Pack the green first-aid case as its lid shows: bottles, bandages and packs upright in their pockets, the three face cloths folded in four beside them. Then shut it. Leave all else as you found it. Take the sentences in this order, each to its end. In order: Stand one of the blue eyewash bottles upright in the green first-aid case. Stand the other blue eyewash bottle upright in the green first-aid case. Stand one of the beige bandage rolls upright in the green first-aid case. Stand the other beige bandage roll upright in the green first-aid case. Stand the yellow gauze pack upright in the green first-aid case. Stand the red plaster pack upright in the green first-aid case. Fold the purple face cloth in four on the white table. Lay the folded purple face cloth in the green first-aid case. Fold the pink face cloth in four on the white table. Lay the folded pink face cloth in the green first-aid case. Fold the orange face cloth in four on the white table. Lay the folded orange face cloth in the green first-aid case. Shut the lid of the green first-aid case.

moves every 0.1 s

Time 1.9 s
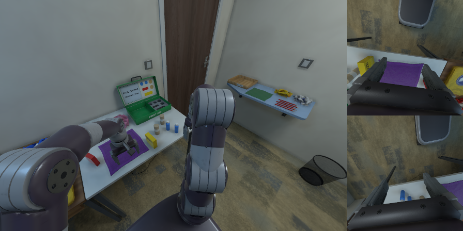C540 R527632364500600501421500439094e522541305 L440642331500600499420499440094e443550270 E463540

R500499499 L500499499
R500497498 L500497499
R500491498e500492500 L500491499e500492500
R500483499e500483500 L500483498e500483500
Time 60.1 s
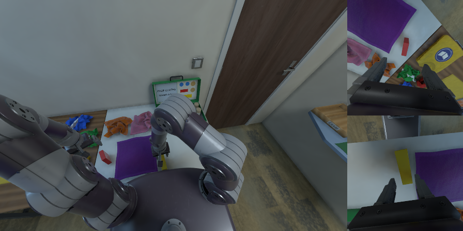C552 R482683313500600501404500472050e501560299 L389652311489599513421500439094e426539276 E491552

R500503493
R501500498
hold
hold
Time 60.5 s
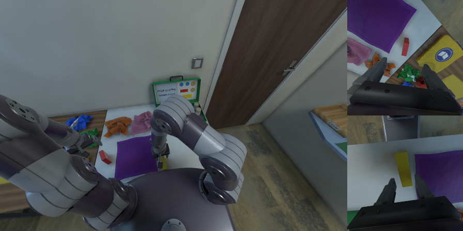C552 R482683312500600500404500472050e501560299 L389652311489599513421500439094e426539276 E491552

hold
R500509497500499500500
R499518496
R500521497
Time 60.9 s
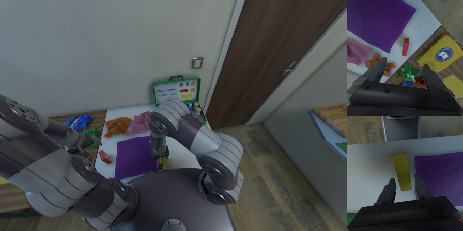C552 R481688312500600500404500471050e498564300 L389652311489599513421500439094e426539276 E491552

R501519498500500500500
R501511499
hold
hold
hold
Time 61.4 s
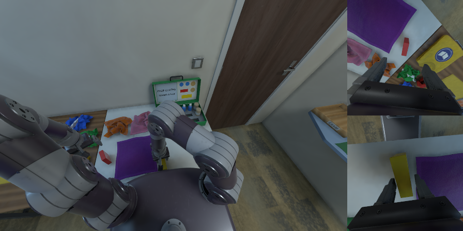C552 R481692311500600500404500471050e496568301 L389652311489599513421500439094e426539276 E491552

R501500499500500500497
R501500500500500500496
hold
R501499499500500500497
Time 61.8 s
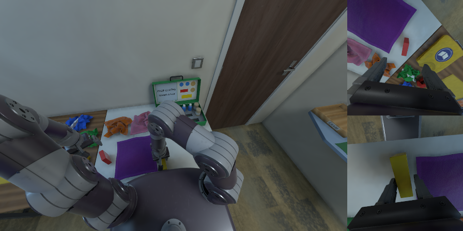C552 R481693312500600500404500471043e496568301 L389652311489599513421500439094e426539276 E491552

R501499499
R501499499500500500497
hold
R501499500500500500497
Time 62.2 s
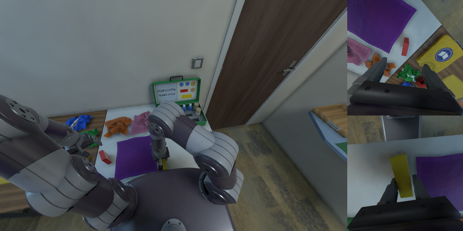C552 R481692311500600500404500471040e496568301 L389652311489599513421500439094e426539276 E491552

hold
R501500499500500500497
R501500499
R501499499500500500497
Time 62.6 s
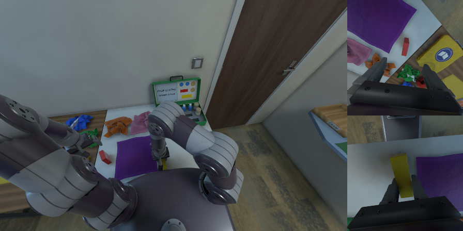C552 R481692311501600500404500471034e496568301 L389652311489599513421500439094e426539276 E491552

hold
R501500500500500501497
hold
hold
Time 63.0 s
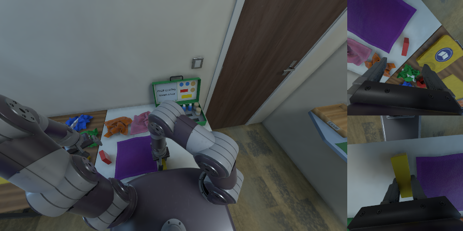C552 R481692312500600500404500471031e496568302 L389652311489599513421500439094e426539276 E491552

R501499499501500500496
R501499499501500500509
hold
hold
hold
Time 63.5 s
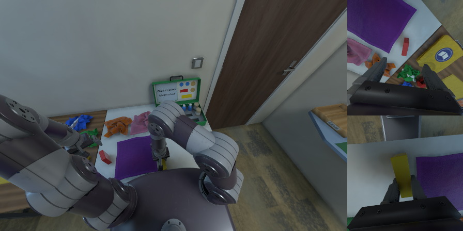C552 R481692311500600500404500471031e496568301 L389652311489599513421500439094e426539276 E491552

hold
R501484505
R502469511500499500500
R509469518500493500500
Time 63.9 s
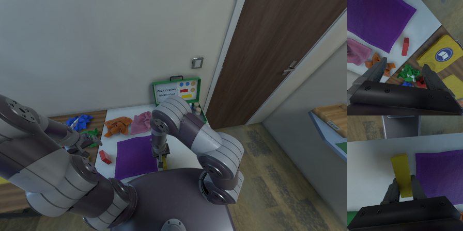C552 R482684315500600500405500469031e500563300 L389652311489599513421500439094e426539276 E491552

R517477524500487499500
R520483528500484499500
R522487528500483500500
R523488528500483500500
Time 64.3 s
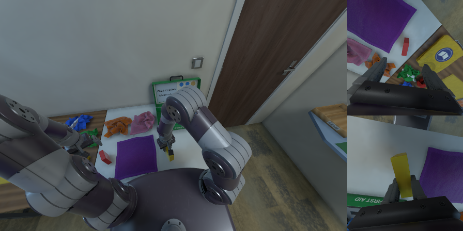C552 R490677326499600500415499447031e509557305 L389652311489599513421500439094e426539275 E491552

R523488527500483499500
R523487527501482499500
R523488528501482500500
R523488528500483500500
